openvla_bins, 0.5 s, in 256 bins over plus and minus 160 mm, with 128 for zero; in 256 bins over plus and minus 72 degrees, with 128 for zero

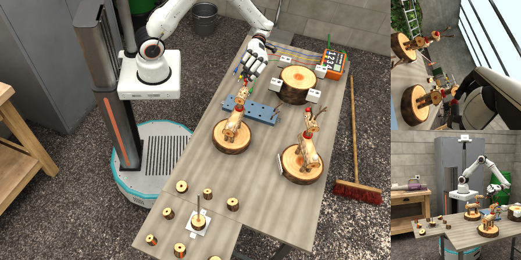R 225 -225 1387, -54 82 19, 19 34 -92, 4, tips 24 48 155, 26 82 156, 9 64 91, -14 59 82, -31 58 74. Base. Camera 2026, 0 -60 -80

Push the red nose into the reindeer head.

135 129 90 117 92 118 0 128 128 128 128 128 128 128 128 128 128 128 128 128 128 128 128 128 128
